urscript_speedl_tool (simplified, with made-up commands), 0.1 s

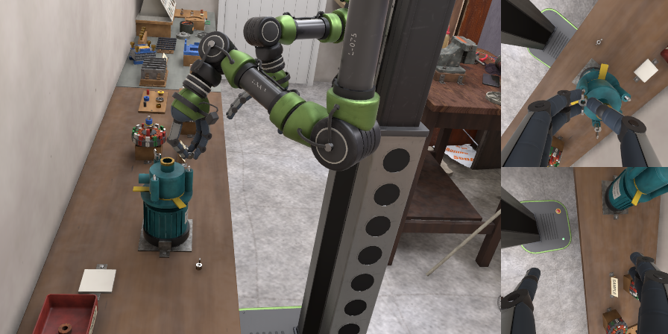R 68 566 1210, -27 95 -15, -96 -28 -9, 126, tips 0 -75 146, 12 74 147, -12 74 147. L -91 561 1001, 0 100 0, -77 0 -64, 4, tips 0 11 145, 12 -10 147, -12 -9 146. Base. Camera 1607, 5 51 86, 100 -9 0

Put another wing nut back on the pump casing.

right: speedl(in_tool([0.000, 0.000, 0.000, 0.00, 0.00, 0.00]), a=5)
right: rq_move(0)
right: set_thumb([0.000, 0.000, 0.000])
right: set_index([0.000, 0.000, 0.000])
right: set_middle([0.000, 0.000, 0.000])
left: speedl(in_tool([0.000, 0.003, 0.005, 0.00, 0.00, 0.00]), a=5)
left: rq_move(255)
left: set_thumb([0.000, 0.010, 0.010])
left: set_index([0.000, -0.018, 0.008])
left: set_middle([0.000, -0.025, 0.008])
set_base([0.000, 0.000, 0.00])
